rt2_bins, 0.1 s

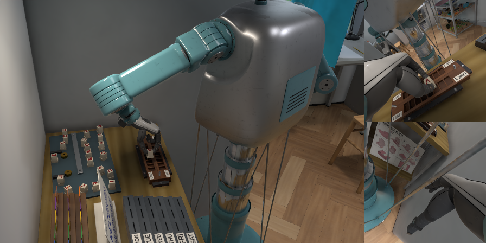R 161 -151 -5, -11 -10 -99, 76 63 -15, 96, tips 15 -12 123, 21 106 124, 4 106 125. L 211 289 76, -17 10 -98, 49 87 0, 6, tips 15 -31 124, 16 -61 125, 7 -45 63. Base. Camera -578 987 869, 57 -63 -53, -71 -70 7

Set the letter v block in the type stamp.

0 128 128 128 128 128 128 0 128 128 128 128 128 128 128 128 128 128 128 124 129 127 129 255 128 128 128 128 128 128 128 128 128 128 128 128
